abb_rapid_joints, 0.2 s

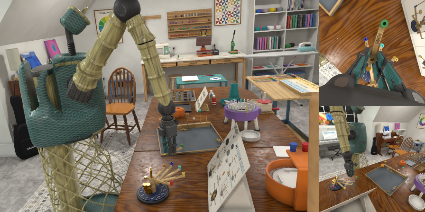R joints 150 26 -28 130 -26 -12 -32, 464 -507 919, 1 0 -100, 34 -94 0, 21. Torso joints 678. Base. Camera 132 -1646 1560, 24 92 -32, 96 -27 -8
MoveAbsJ [150.0,26.1,-27.9,129.9,-26.1,-12.3,-31.5], vmax, fine, tool0;
g_MoveTo 20.6;
Set_torso [678.2];
Set_base [0.0,0.0,0.0];

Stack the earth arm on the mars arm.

MoveAbsJ [154.2,27.6,-34.6,130.9,-24.3,-13.4,-30.1], vmax, fine, tool0;
g_MoveTo 0.0;
Set_base [0.0,0.1,0.0];
